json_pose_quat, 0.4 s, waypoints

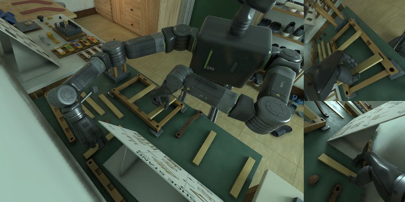R 597 -373 49, 0 0 -100, 30 95 0, 35, tips 15 22 124, 24 72 125, 6 72 125, -10 40 66, -22 39 59. L 323 -199 63, 11 23 -97, 33 91 25, 22, tips 15 -28 124, 23 -64 126, 7 -64 125, -10 -43 56, -22 -42 51. Base. Camera 793 -97 635, -63 -21 -75, -39 92 7
{"right": {"position": [0.597, -0.373, 0.049], "rotation": [0.002, -0.153, -0.988, 0.000], "gripper": 0.035, "thumb": [0.015, 0.022, 0.124], "index": [0.024, 0.072, 0.125], "middle": [0.006, 0.072, 0.125], "ring": [-0.010, 0.040, 0.066], "little": [-0.022, 0.039, 0.059]}, "left": {"position": [0.323, -0.199, 0.063], "rotation": [0.037, 0.175, 0.976, 0.124], "gripper": 0.022, "thumb": [0.015, -0.028, 0.124], "index": [0.023, -0.064, 0.126], "middle": [0.007, -0.064, 0.125], "ring": [-0.010, -0.043, 0.056], "little": [-0.022, -0.042, 0.051]}, "base": [0.000, 0.000, 0.000]}

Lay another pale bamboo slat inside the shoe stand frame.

{"right": {"gripper": 0.036, "thumb": [0.016, 0.022, 0.124], "little": [-0.021, 0.039, 0.059]}, "left": {"position": [0.321, -0.199, 0.052], "rotation": [0.028, 0.174, 0.975, 0.132], "gripper": 0.007, "thumb": [0.016, -0.037, 0.121], "index": [0.023, -0.059, 0.125], "middle": [0.007, -0.060, 0.123], "little": [-0.021, -0.041, 0.051]}}
